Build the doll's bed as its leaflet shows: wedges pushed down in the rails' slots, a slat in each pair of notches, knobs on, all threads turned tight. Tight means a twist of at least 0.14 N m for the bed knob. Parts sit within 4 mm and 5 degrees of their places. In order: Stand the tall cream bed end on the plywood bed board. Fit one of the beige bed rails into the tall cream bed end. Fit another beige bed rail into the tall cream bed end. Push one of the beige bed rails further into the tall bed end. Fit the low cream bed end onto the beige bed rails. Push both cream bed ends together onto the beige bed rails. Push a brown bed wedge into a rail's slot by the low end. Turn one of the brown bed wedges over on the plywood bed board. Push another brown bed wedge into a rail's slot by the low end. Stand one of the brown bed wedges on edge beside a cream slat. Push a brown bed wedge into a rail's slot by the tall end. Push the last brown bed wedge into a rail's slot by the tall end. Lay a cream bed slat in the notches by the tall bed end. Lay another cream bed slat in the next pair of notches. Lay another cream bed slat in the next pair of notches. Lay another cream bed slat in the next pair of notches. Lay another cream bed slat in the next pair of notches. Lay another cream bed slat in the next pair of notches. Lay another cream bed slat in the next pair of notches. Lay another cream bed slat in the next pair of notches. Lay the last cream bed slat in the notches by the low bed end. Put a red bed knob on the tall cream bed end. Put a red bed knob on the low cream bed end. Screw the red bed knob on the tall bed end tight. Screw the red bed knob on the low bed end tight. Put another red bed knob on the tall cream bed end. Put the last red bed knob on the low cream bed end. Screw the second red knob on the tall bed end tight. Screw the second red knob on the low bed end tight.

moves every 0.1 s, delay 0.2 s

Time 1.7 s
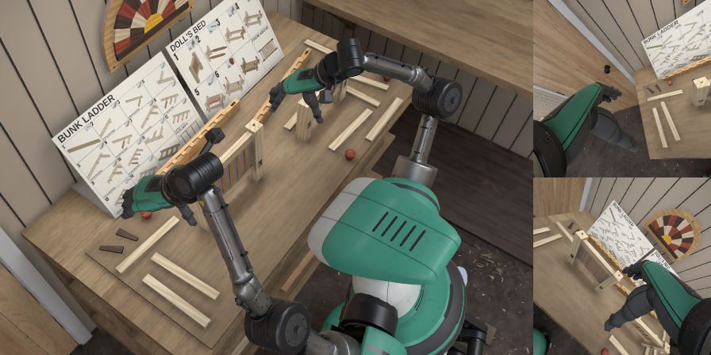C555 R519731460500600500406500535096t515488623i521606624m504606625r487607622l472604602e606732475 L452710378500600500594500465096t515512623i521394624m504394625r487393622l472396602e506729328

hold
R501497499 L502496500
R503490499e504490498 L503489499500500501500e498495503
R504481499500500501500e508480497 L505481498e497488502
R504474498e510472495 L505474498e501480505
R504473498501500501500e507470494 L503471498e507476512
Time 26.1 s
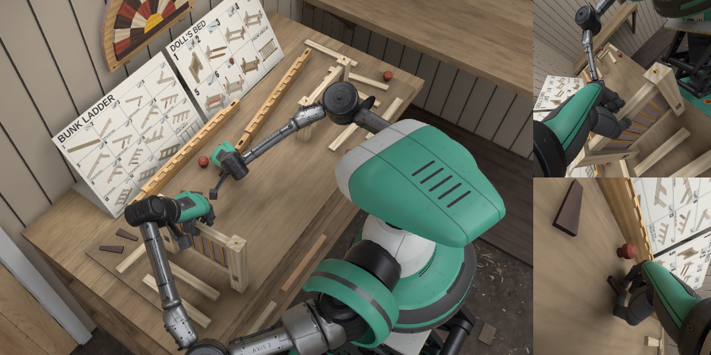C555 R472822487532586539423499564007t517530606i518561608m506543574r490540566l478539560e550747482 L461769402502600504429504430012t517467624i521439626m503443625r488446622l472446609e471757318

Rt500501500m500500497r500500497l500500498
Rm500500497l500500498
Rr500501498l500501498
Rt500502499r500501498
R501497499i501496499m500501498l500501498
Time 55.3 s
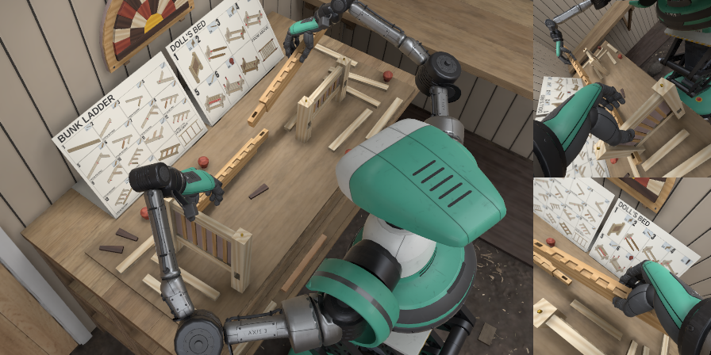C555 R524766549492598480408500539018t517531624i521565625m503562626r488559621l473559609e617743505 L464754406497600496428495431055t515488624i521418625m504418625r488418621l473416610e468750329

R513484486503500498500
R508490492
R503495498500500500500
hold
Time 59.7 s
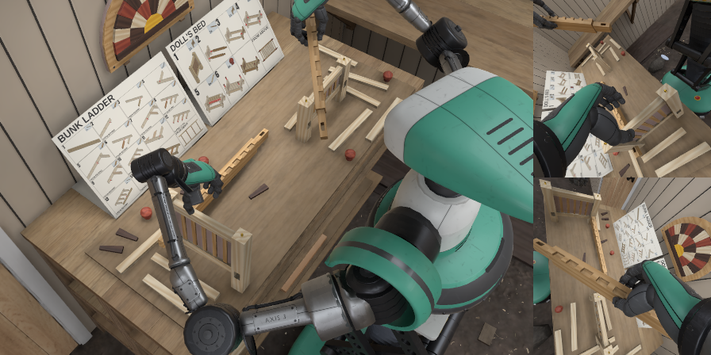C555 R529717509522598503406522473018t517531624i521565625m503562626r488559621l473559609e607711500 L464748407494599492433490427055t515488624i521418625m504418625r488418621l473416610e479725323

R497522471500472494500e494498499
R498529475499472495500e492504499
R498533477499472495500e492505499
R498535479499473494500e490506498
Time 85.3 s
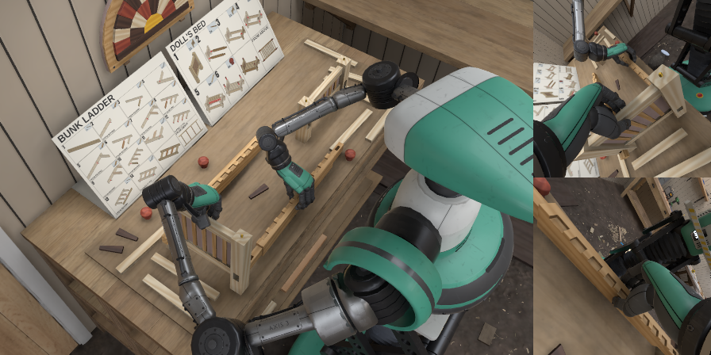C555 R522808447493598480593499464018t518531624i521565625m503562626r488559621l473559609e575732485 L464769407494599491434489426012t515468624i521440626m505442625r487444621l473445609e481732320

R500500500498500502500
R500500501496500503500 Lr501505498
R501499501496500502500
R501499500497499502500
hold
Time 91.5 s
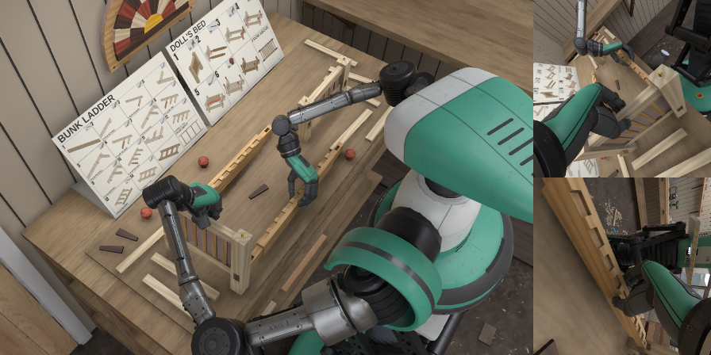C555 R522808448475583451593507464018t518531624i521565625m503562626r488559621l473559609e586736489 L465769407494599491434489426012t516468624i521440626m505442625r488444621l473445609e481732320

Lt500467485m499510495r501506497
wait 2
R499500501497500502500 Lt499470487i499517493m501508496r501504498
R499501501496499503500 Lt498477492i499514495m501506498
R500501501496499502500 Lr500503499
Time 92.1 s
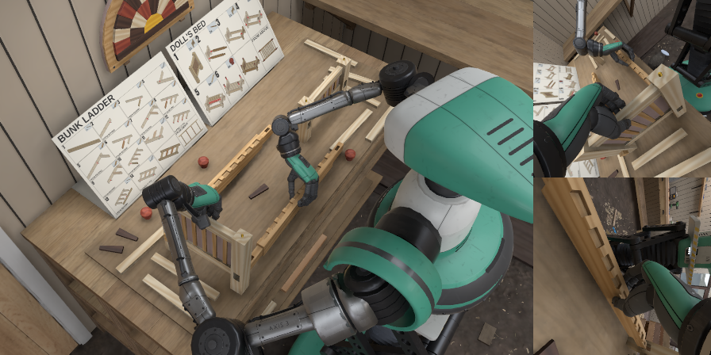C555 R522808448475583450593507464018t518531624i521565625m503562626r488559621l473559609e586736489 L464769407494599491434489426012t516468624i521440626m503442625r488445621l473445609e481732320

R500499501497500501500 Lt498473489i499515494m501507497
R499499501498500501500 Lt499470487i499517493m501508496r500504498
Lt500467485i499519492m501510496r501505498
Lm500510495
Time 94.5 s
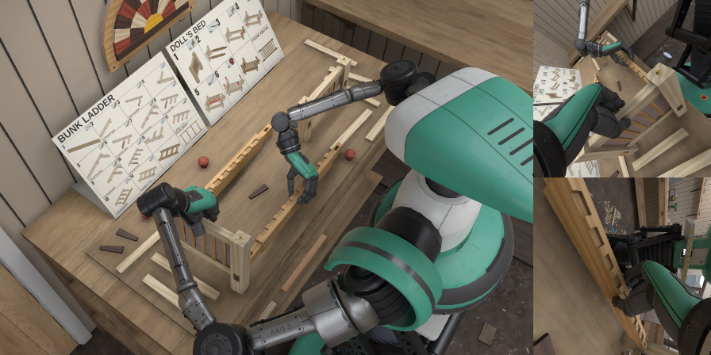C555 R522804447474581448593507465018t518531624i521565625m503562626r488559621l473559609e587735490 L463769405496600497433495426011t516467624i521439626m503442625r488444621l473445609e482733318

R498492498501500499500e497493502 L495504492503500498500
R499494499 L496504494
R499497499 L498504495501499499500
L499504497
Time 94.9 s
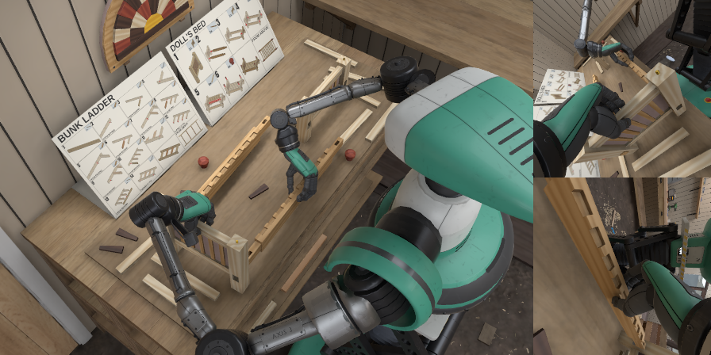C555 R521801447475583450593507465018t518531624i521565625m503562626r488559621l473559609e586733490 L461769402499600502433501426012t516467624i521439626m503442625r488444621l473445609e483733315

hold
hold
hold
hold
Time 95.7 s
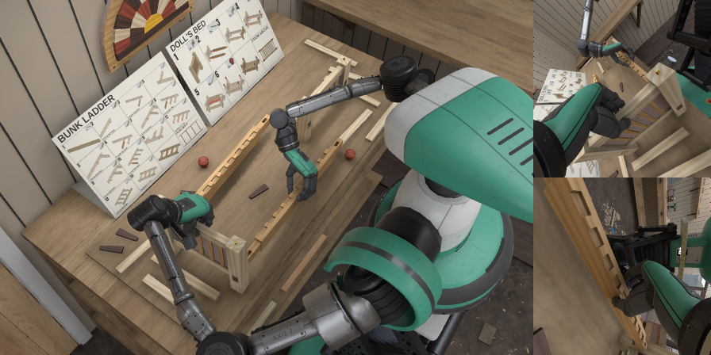C555 R521800447475583449593507465018t519531624i521565625m503562626r488559621l473559609e586733491 L461769402500600503433502425012t516467624i521439626m503442625r488444621l473445609e484733314

hold
hold
hold
hold
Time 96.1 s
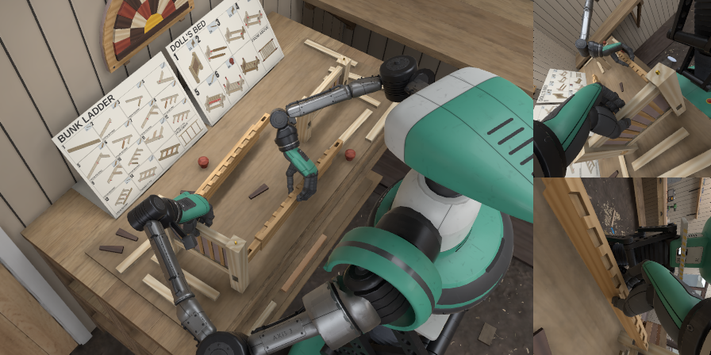C555 R521800447475583449593507465018t519531624i521565625m503562626r488559621l473559609e586733491 L461769402500600503433502425012t516467624i521439626m503442625r488444621l473445609e484733314

hold
hold
hold
hold
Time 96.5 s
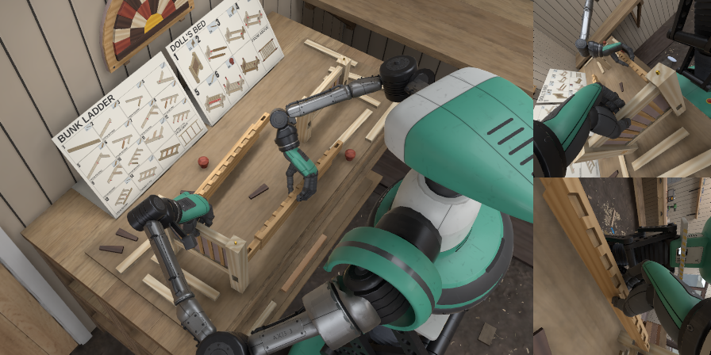C555 R521800447475583449593507465018t519531624i521565625m503562626r488559621l473559609e586733491 L461769402500600503433502425012t516467624i521439626m503442625r488444621l473445609e484733314

hold
hold
hold
hold
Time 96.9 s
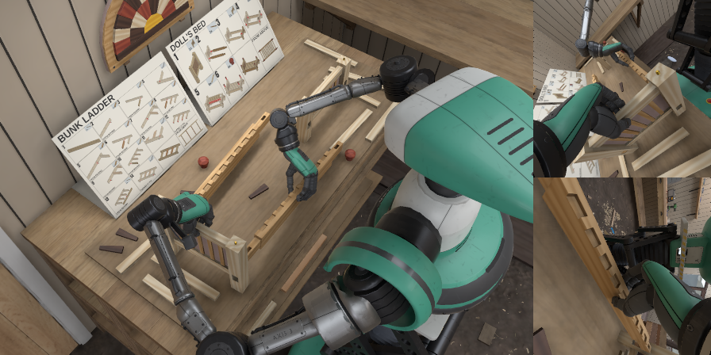C555 R521800447475583449593507465018t519531624i521565625m503561626r488559621l473559609e586733491 L461769402500600503433502425012t516467624i521439626m503442625r488444621l473445609e484733314

hold
hold
hold
hold
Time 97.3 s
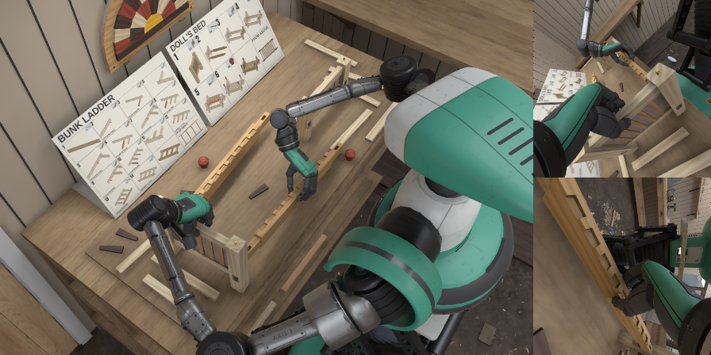C555 R521800447475583449593507465018t519531624i521565625m503561626r488559621l473559609e586733491 L461769402500600503433502425012t516467624i521439626m503442625r488444621l473445609e484733314

hold
R500499501501499500500
R501499502
R501498503503499499500
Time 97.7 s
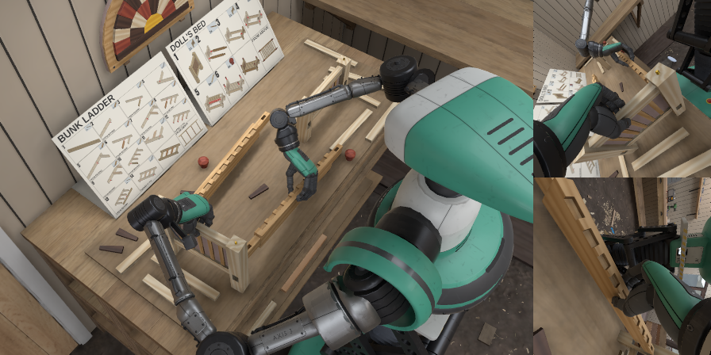C555 R521800447475583449593507465018t519531624i521565625m503561625r488559621l473559609e586733491 L461769402500600503433502425012t516467624i521439626m503442625r488444621l473445609e484733314

R500498504504499498500
R498498504504499497500
R497499503505498497500
R496499502506498497500
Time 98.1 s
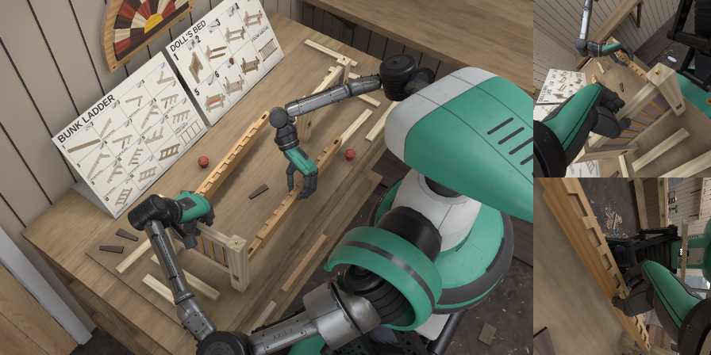C555 R522800449477585452594507467018t519531624i521565625m503561626r488559621l473559609e585732491 L461769402500600503433502425012t516466623i521438626m503441625r488444621l473445609e484733314

R496499501506498498500
R496498499505498498500
R497499498504499498500
R497499498503499499500
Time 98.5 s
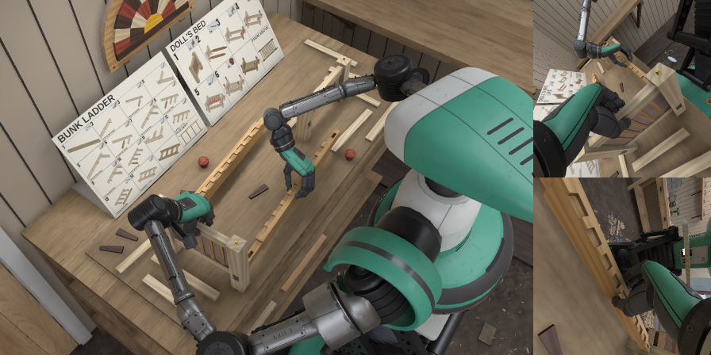C555 R520800450482589459595506470018t519531624i521565625m503561626r488559621l473559609e582731489 L461769402500600503433502426012t516466623i521438626m503441626r488444621l473445609e484733314

hold
hold
hold
hold
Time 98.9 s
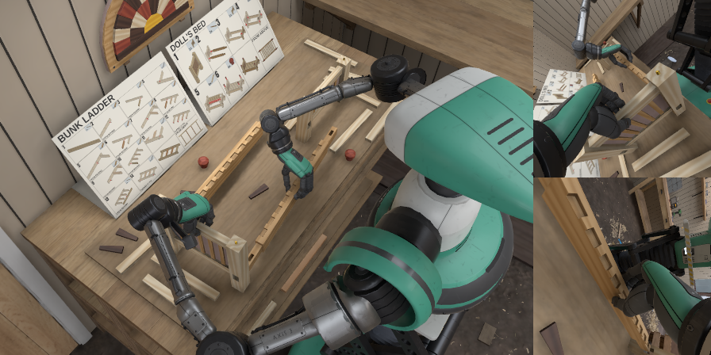C555 R520800450483591462596506472018t519531624i521565625m503561626r488559621l473559609e579730488 L461769402500600503433502426012t516466623i521438626m503441626r488444621l473445609e484733314

hold
hold
hold
hold
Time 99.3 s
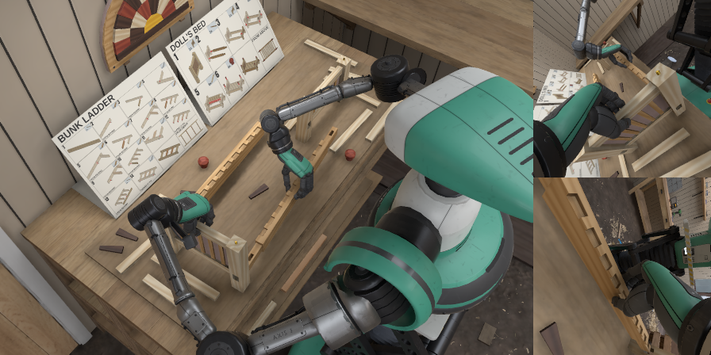C555 R520800450483591462596506472018t519531624i521565625m503561626r488559621l473559609e579730488 L461769402500600503433502426012t516466623i521438626m503441626r488444621l473445609e484733314

R499499499
hold
hold
hold
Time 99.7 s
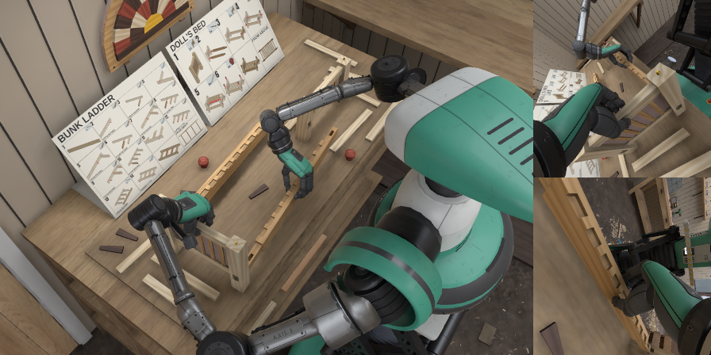C555 R519800450483591462596506472018t519531624i521565625m503561626r488559621l473559609e579730488 L461769402500600503433502426012t516466623i521439626m503441626r488444621l473445609e484733314

hold
hold
hold
hold
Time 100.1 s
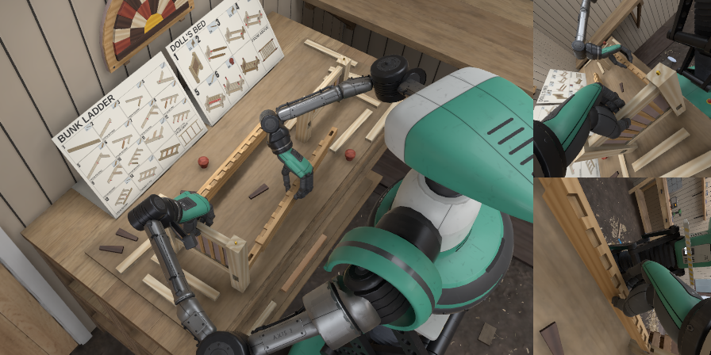C555 R519800450483591462596506472018t519531624i521565625m503561626r488559621l473559609e579730488 L461769402500600503433502426012t516466623i521439626m503441626r488444621l473445609e484733314

hold
hold
hold
hold
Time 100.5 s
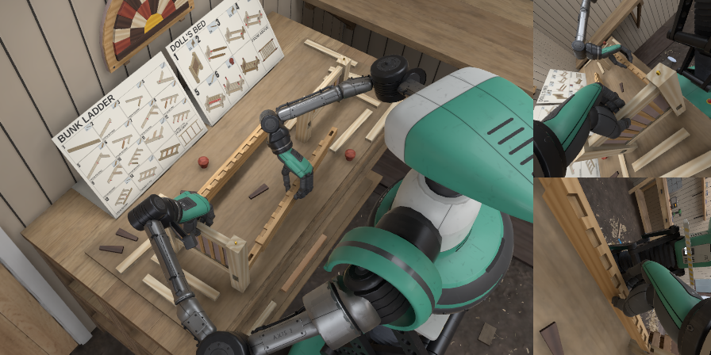C555 R519800450483591462596506472018t519531624i521565625m503561626r488559621l473559609e579730488 L461769402500600503433502426012t516466623i521439626m503441626r488444621l473445609e484733314

hold
hold
hold
hold
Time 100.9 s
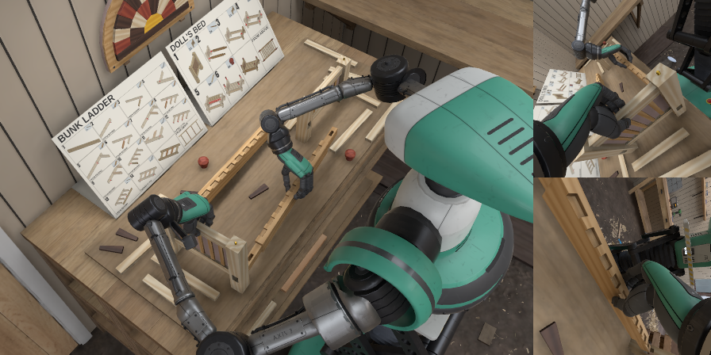C555 R519800450483591462596506472018t519531624i521565625m503561626r488559621l473559609e579730488 L461769402500600503433502426012t516466623i521439626m503441626r488443621l473445609e484733314

hold
hold
hold
hold
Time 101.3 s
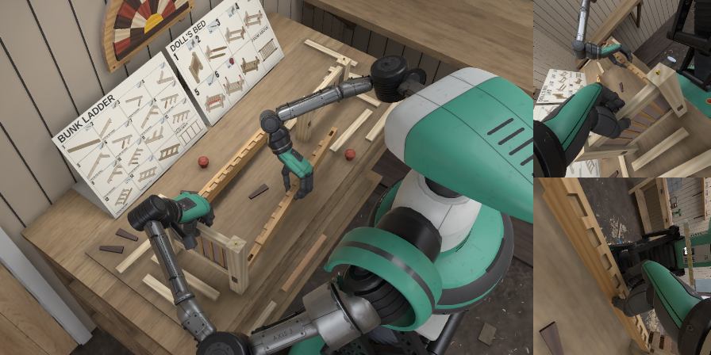C555 R519800449483591462596506472018t519531624i521565625m503561626r488559621l473559609e579730488 L461769402500600503433502426012t516466623i521439626m503441626r488443621l473445609e484733314

hold
hold
hold
hold
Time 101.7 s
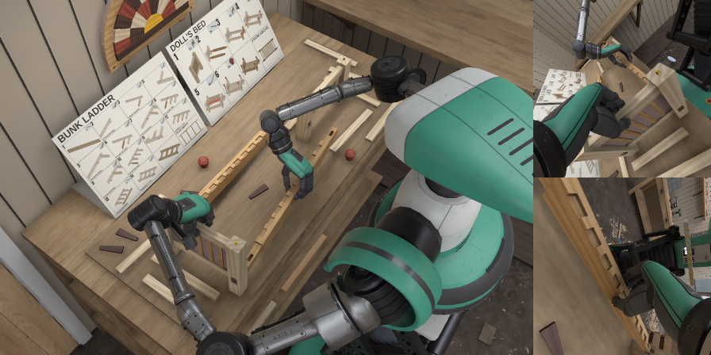C555 R519800449483591462596506472018t519531624i521565625m503561626r488559621l473559609e579730488 L461769401500600503433502426012t516466623i521439626m503441626r488443621l473445609e484733314

hold
R500502497497501501500
R500506494495502502500
R500507494495502503500
R500504496496501502500
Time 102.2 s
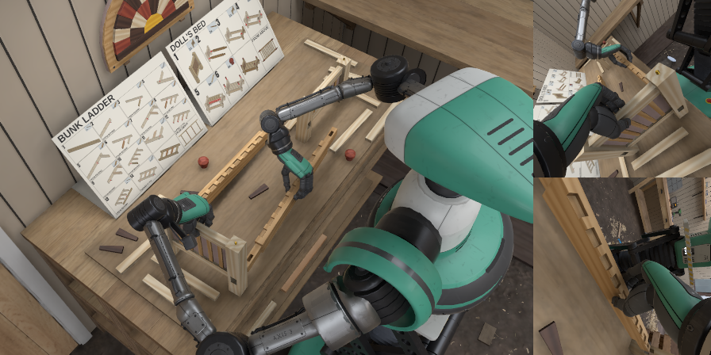C555 R519801449483590460596506471018t519531624i521565625m503561626r488559621l473559609e580731488 L461769401500600503433502425012t516466623i521439626m503441626r488443621l473445609e483733314

R500501498498501501500
hold
hold
hold
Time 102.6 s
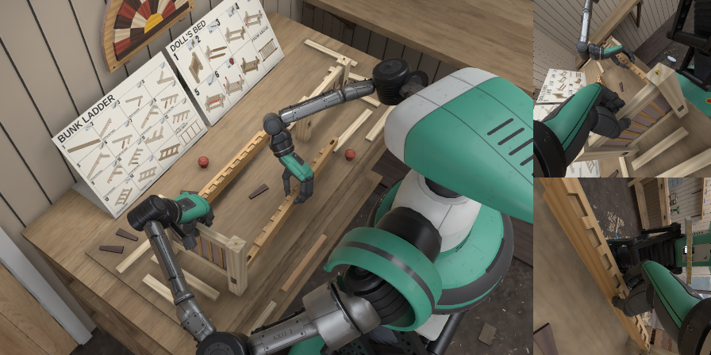C555 R519803447479587456595507469018t519531624i521565625m503561626r488559621l473559609e581733488 L461769401500600503433502425012t516466623i521439626m503441626r488443621l473445609e484733314

hold
R498500500500499500500
R497501500
R497500499
R498499498
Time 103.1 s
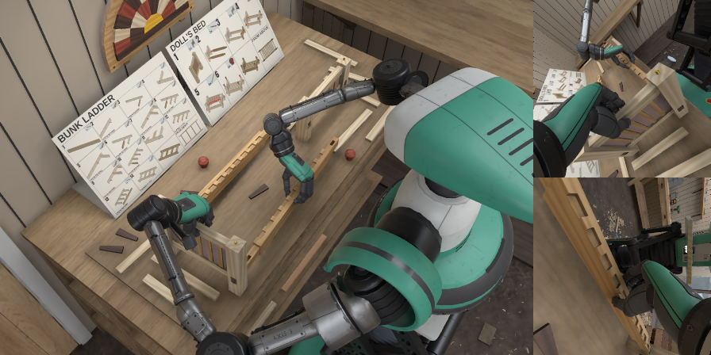C555 R519803447479587456595507469018t519531624i521565625m503561626r488559621l473559609e581733488 L461769401500600503433502425012t516466623i521439626m503441626r488444621l473445609e484733314

R498499497500500501500
R498499497
R498499497
hold
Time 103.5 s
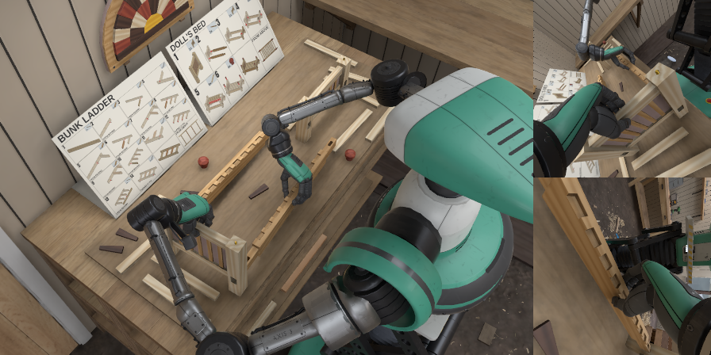C555 R518803446479587456595507469018t519531624i521565625m503561626r488559621l473559609e580733488 L461769401500600503433502425012t516466623i521439626m503441626r488444621l473445609e483733314

R499499499
hold
hold
hold
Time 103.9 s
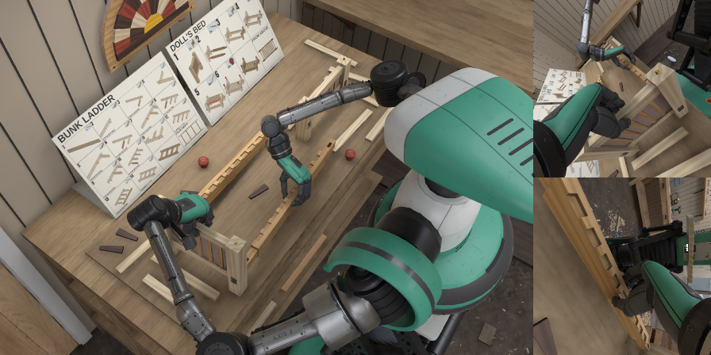C555 R517803445479587456595507469018t519531624i521565625m503561626r488559621l473559609e580734487 L461769401500600503433502425012t516466623i521439626m503441626r488444621l473445609e483733314

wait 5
R498499497
R495499492
R492498486
R489498483
R488498481e485499491
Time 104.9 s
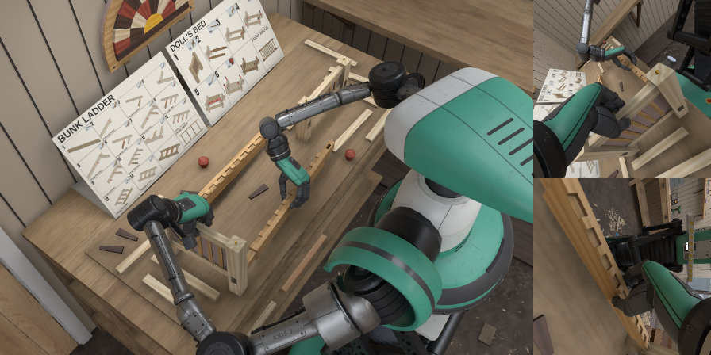C555 R516803443479587456595507469018t519531624i521565625m503561626r488559621l473559609e579734487 L461769401500600503433502425012t516466623i521439626m503441626r488444621l473445609e483733314

R488498482e485498491
R490498484500500500500
R492499487
R494498492
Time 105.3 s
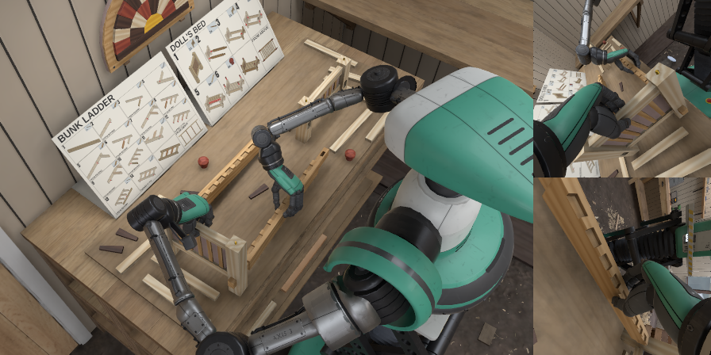C555 R511803435479587456595507469018t519531624i521565625m503561626r488559621l473559609e573734483 L461769401500600503433502425012t516466623i521439626m503441626r488444621l473445609e484733314

R497498496
R499499498
hold
hold
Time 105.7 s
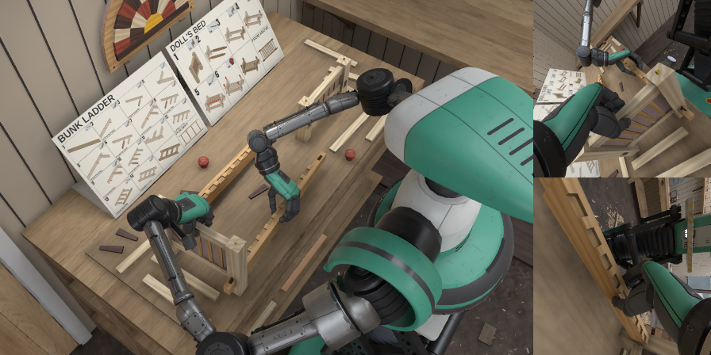C555 R509802432479587456595507469018t519531624i521565625m503561626r488559621l473559609e570734481 L461769401500600503433502425012t516466623i521439626m503441626r488444621l473445609e484733314

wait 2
R500500501 L501504500
R500502501499499500500 L502504501498500500500
R500504502498499501500 L503504503
R501505502497500502500 L503504504498500501500
R501505502496500502500 L503504504497500501500
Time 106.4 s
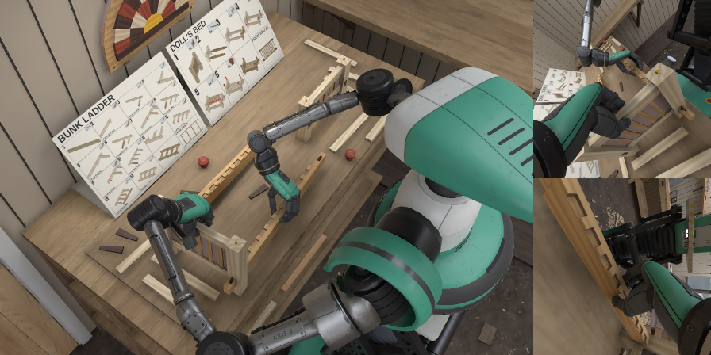C555 R509803432479587455595507470018t519531624i521565625m503561626r488559621l473559609e570735480 L461769402500600502433501425012t516466623i521438626m503441626r488444621l473445609e483733314

R501505502497500502500 L503504504497500501500
R500504502498500501500 L503504503498500501500
R500503501498500501500 L502504502
L501504501499501500500
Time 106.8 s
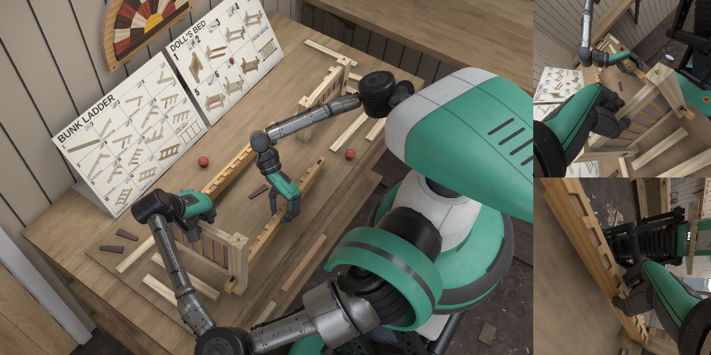C555 R510805433477584451595508470018t519531624i521565625m503561626r488559621l473559609e572737481 L462769403498600499434498425012t516466623i521438626m503441625r488444621l473445609e483733316

hold
L501504499499500500500
hold
hold
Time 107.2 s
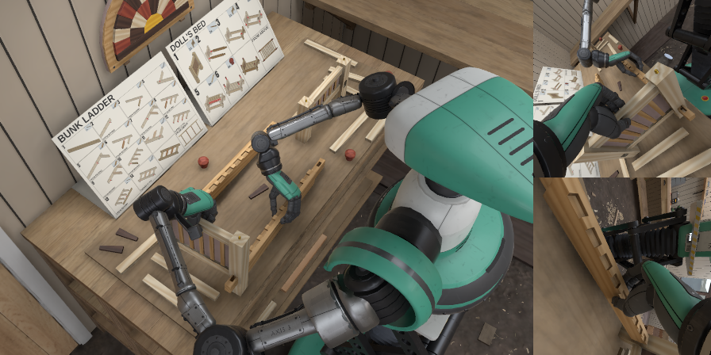C555 R510806433476583449595508470018t519531624i521565625m503561626r488559621l473559609e573737481 L462769404497600498433496426011t516466623i521438626m503441626r488444621l473445609e483733317

hold
Rt500515495i500492498m500495498r500498499
Rt501500500i500499500m500499500r500499500
Rt500499500i500501500m500501500r500501500l500501500
Rt499499500i500502500m500502500r500502500l500502500
Rt499499500i500503500m500503500r500503500l500503500
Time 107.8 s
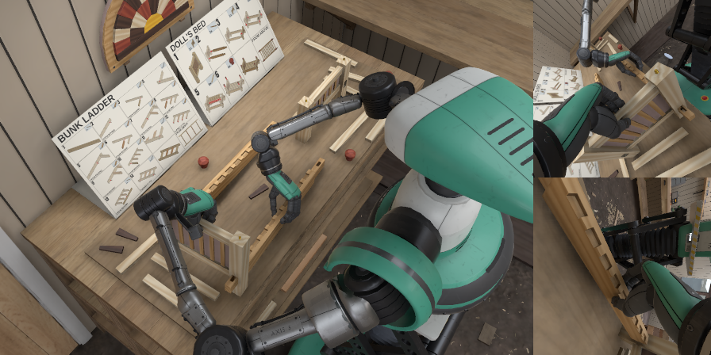C555 R510806433476583449595509470019t519530624i521565625m503562626r488559621l473559609e573737481 L462769404497600497433496426011t516466623i521438626m503441626r488444621l473445609e483733317

R500497501t499498500i500503500m500503500r500504500l500504500
R500485501t498492500i500508500m500509500r500510500l499512500 L500504500
R499473501501502499500t497487500i500513500m501514500r500517500l500514501
R496470503504510497500t497484500i500516500m501515500r500514501l500518500e503485510
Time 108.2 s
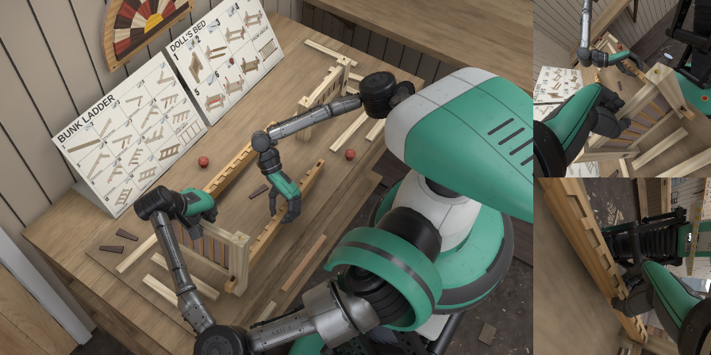C555 R510806433476583449595509470024t519528624i521569625m503565626r488562621l473562609e573737481 L462769404497600497433496426011t516466623i521438626m503441626r488444621l473445609e483733317

R493475505507518494500i500510500m501512500r500513500l501514500e504484510
R490485507509523492500i500503500r500508500l500510499e503488507
R489493507509525492500t499498500e502492505 Le500498498
R489497508509526492500
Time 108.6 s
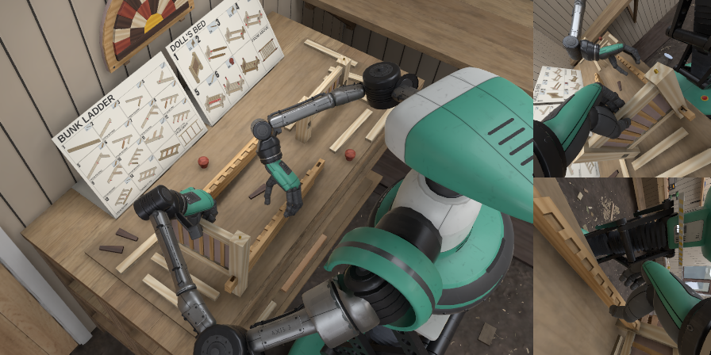C555 R508795435473587458590507457055t516512624i521584626m504581626r488578622l472581610e574732485 L462769404497600497433496426011t516466623i521438626m503441626r488444621l473445609e482733317

R489498508509526492500
R488498508508527493500
R488497508508527493500
R488497508507527493500e499492502
